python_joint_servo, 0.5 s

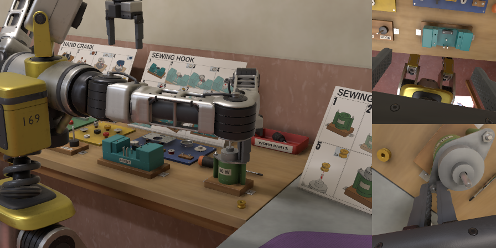R joints 82 76 -80 111 -91 92 -118, 389 -358 101, 0 0 -100, 46 89 0, 9. L joints 142 21 -103 92 -42 96 -112, 346 52 367, 0 0 -100, 0 -100 0, 110. Torso joints 374. Base. Camera -667 -1100 608, 71 64 -31, 67 -74 0
right.servo_j([1.431, 1.325, -1.403, 1.938, -1.594, 1.612, -2.058])
right.gripper.move(0.009)
left.servo_j([2.484, 0.369, -1.800, 1.613, -0.726, 1.678, -1.951])
left.gripper.move(0.110)
torso.move(0.374)
base.move(0.000, 0.000, 0.000)

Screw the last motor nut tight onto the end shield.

right.servo_j([1.418, 1.328, -1.388, 1.940, -1.594, 1.610, -0.886])
right.gripper.move(0.000)
